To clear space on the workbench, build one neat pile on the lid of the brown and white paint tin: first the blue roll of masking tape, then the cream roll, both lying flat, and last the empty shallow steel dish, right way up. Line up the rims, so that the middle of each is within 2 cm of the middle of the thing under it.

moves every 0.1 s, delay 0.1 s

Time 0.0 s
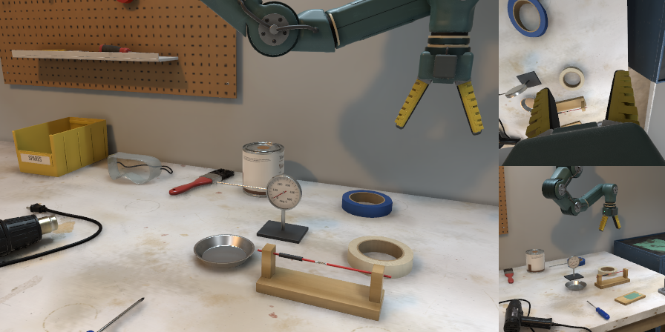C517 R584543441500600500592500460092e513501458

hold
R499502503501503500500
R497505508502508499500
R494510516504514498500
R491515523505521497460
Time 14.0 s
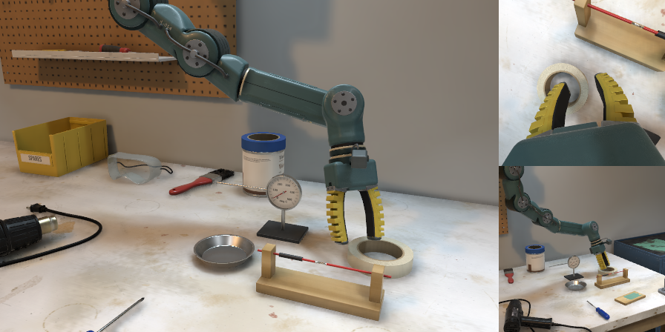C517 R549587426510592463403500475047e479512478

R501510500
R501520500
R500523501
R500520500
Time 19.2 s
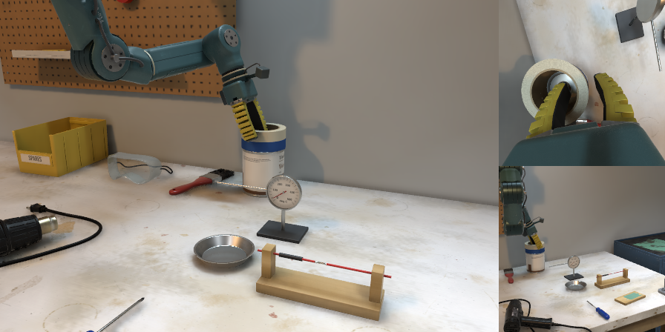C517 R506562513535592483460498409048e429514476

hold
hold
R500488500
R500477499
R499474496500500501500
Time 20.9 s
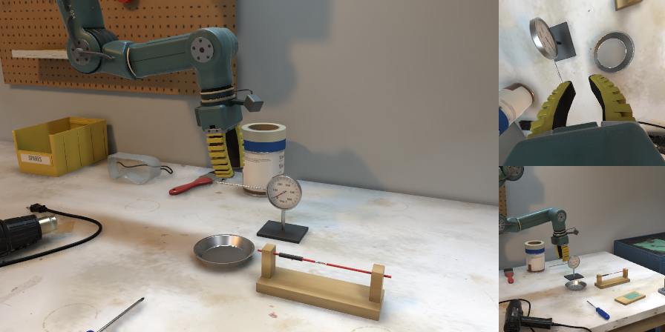C517 R493567453514599500460506408029e420512495

R487530443503500506500
R488533448503500506500
R490534455502500506500
R493530470501500504500
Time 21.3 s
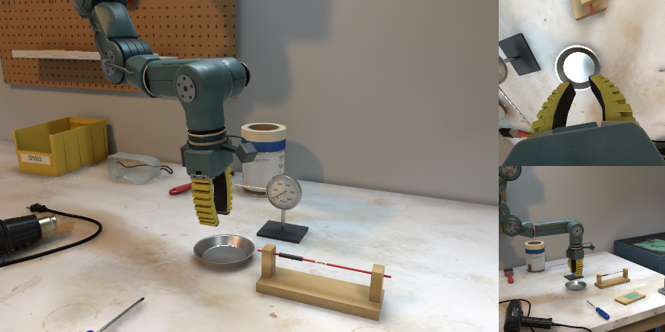C517 R487581430506600507460509409029e439517489

R497524484500500502500
R499514495
R501504498
R500501500
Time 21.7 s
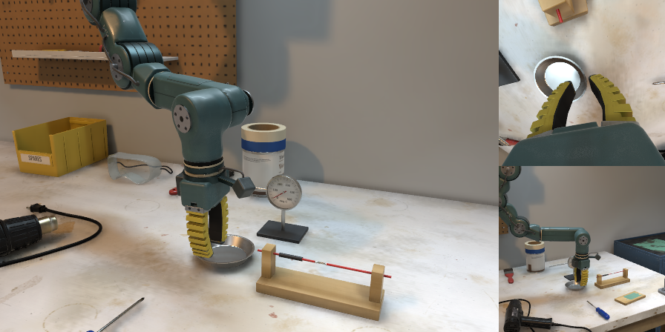C517 R486589423504600508460509409029e445518482

hold
R500501500
R501509499
R500517499
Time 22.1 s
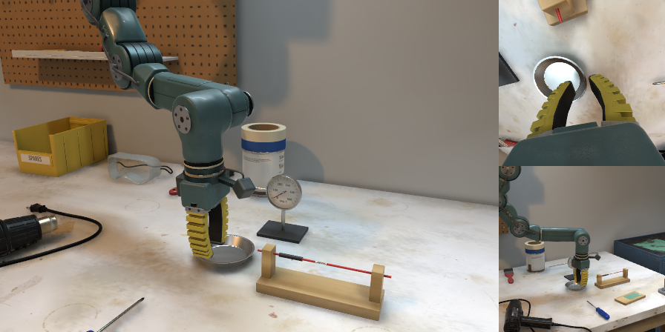C517 R486590423504600507460508409029e445518482

R500520499
R500518500
R500511500
hold
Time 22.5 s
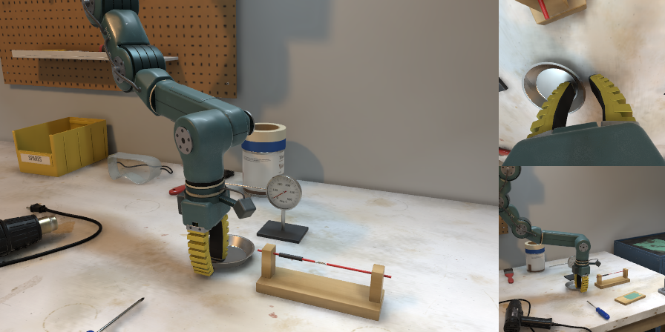C517 R486598423503600507460508409029e446520481

hold
R500500500500500500471
hold
hold
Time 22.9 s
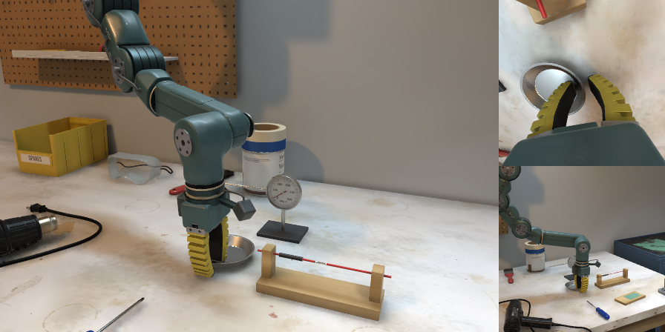C517 R486599423504600507460508409020e446520481

hold
hold
hold
hold
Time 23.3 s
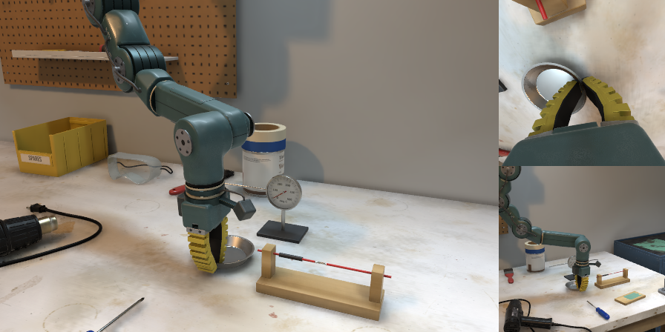C517 R486598423504600508460508409003e446520480

hold
R500498501505500498500
R500495501511500495500
R500490500518500492500
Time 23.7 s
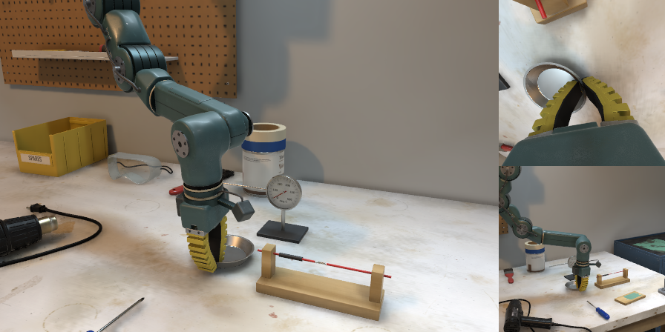C517 R486598423506599513460515410002e447519479

R500487501523500490500
R501486500523499490500
R501485500520499491500
R501478500513500494500
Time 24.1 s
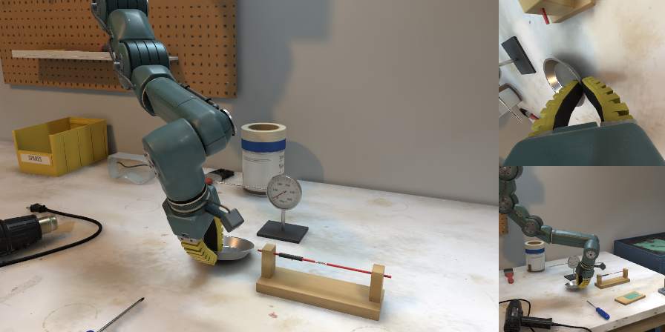C517 R486593424519588543465548419000e451517468

R500469501507500497500
R501457505
R502447508502500500500
R503448515
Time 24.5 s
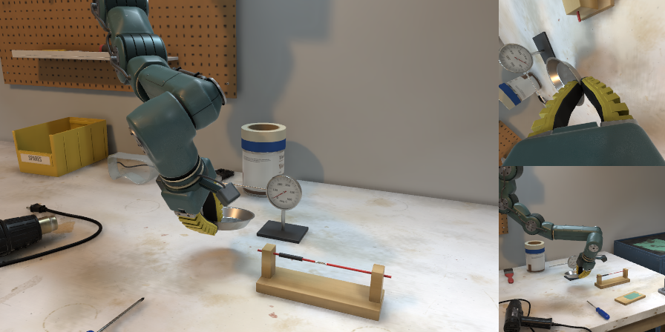C517 R486577425523583551467556424000e451514465

R505454520502500500500
R507458527503500499500
R509459537503500499500
R511464548503500499500
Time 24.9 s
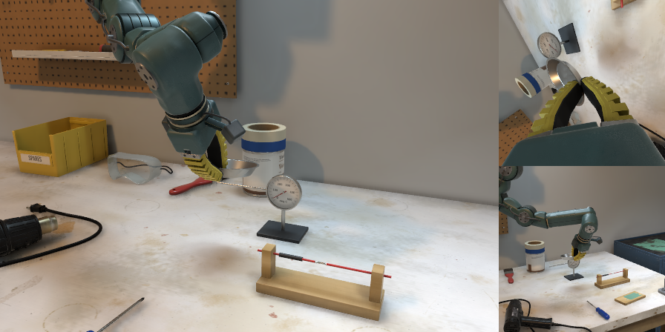C517 R488557435524582552467557425000e448505473

R513472555503500499500
R514479559504500499500e476494534
R515486562504500498500
R515492563504500498500
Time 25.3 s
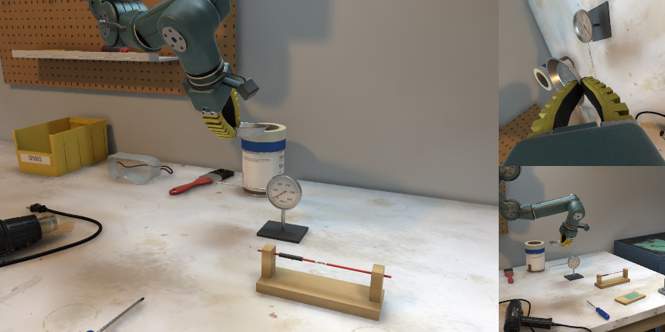C517 R494545459524580555468560427000e439498488

R514496564504500498500
R514499564504500498500
R515500564504500498500
R515502562504500498500
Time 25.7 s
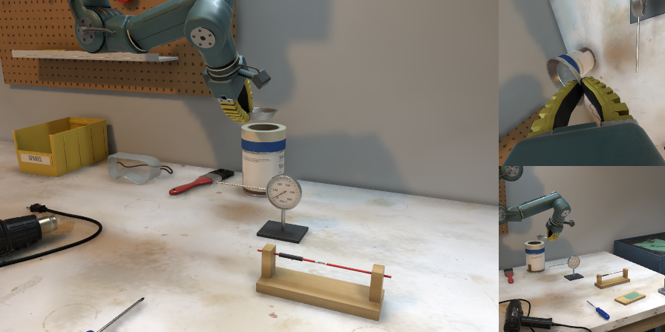C517 R500544487526577558469564429000e425501496

R513506559
R511510550503500499500
R508513534
R505513518502501499500
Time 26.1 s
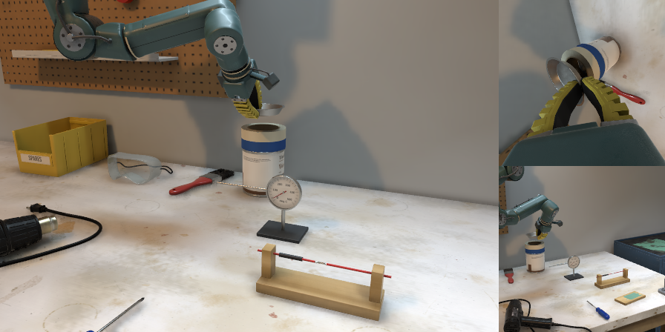C517 R505547510526575561470566431000e416504490

R502507508
R500502502
hold
hold
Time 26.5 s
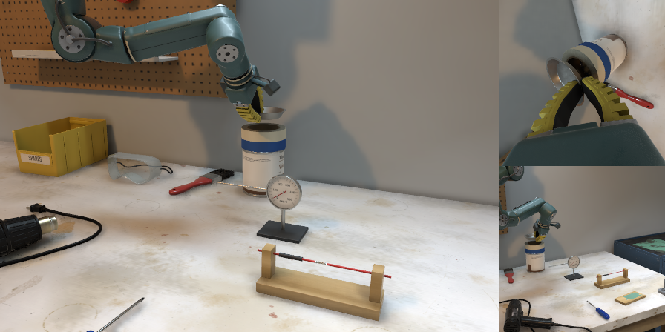C517 R506550513527574562470567432000e415505488

R501507500496499501500
R501513500492499503500
R500512499488500505500
R500509499485501506500
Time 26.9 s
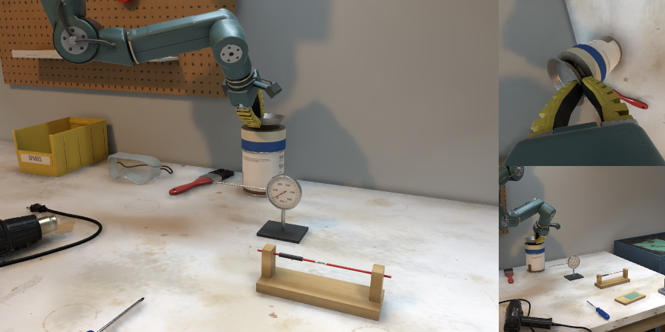C517 R506553513524580556468561427000e416506487

R500506499486500506500
R500504499490500505500
R500502500495500502500
hold
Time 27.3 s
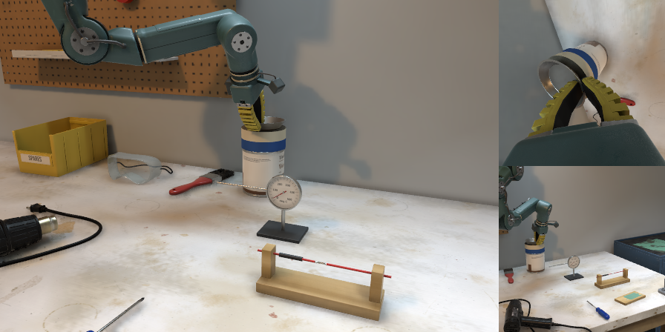C517 R506556512518590541464544418000e421506483

hold
hold
R500500500500500500522
hold
hold
